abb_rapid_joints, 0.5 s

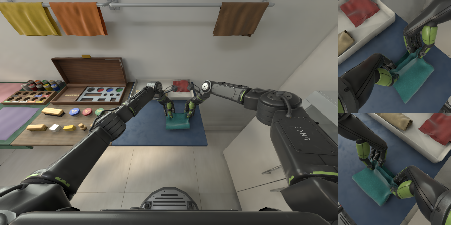R joints 83 23 -109 53 121 -57 11, 561 -116 837, -57 25 -79, 81 33 -48, 0, tips 16 39 124, 21 54 125, 4 54 125, -12 48 122, -27 50 109. L joints 63 2 -56 41 67 -75 19, 565 -17 830, -56 -22 -80, -81 35 47, 0, tips 16 -41 123, 22 -55 125, 4 -53 124, -12 -49 121, -27 -52 110. Torso joints 425. Base. Head 0 49. Camera 103 -1 1391, 66 0 -75, 0 -100 0
T_ROB_R: MoveAbsJ [83.0,23.3,-108.8,52.9,120.8,-57.3,11.1], vmax, fine, tool0;
T_ROB_R: g_MoveTo 0.0;
T_ROB_R: Set_thumb [15.6,38.9,123.9];
T_ROB_R: Set_index [21.3,53.9,125.4];
T_ROB_R: Set_middle [4.0,53.6,125.3];
T_ROB_R: Set_ring [-12.5,48.0,121.6];
T_ROB_R: Set_little [-27.3,50.1,109.3];
T_ROB_L: MoveAbsJ [63.4,2.3,-56.1,41.2,67.4,-74.9,18.7], vmax, fine, tool0;
T_ROB_L: g_MoveTo 0.0;
T_ROB_L: Set_thumb [15.7,-41.1,122.9];
T_ROB_L: Set_index [21.7,-54.7,125.0];
T_ROB_L: Set_middle [4.2,-52.7,124.3];
T_ROB_L: Set_ring [-12.4,-48.8,121.4];
T_ROB_L: Set_little [-27.3,-51.5,109.5];
Set_torso [424.9];
Set_base [0.0,0.0,0.0];
Set_head [0.1,48.7];

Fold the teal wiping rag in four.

T_ROB_R: MoveAbsJ [81.3,20.4,-107.6,46.1,122.4,-61.0,8.1], vmax, fine, tool0;
T_ROB_R: Set_thumb [15.5,43.9,122.8];
T_ROB_R: Set_index [20.5,50.5,123.9];
T_ROB_R: Set_middle [4.1,52.3,124.8];
T_ROB_R: Set_little [-27.4,50.1,109.3];
T_ROB_L: MoveAbsJ [65.0,-0.7,-55.4,33.1,68.4,-74.5,14.9], vmax, fine, tool0;
T_ROB_L: Set_thumb [16.4,-50.4,119.6];
T_ROB_L: Set_index [20.8,-47.3,122.1];
T_ROB_L: Set_middle [4.3,-50.7,123.4];
T_ROB_L: Set_ring [-12.4,-48.7,121.4];
Set_base [-0.1,0.0,0.0];
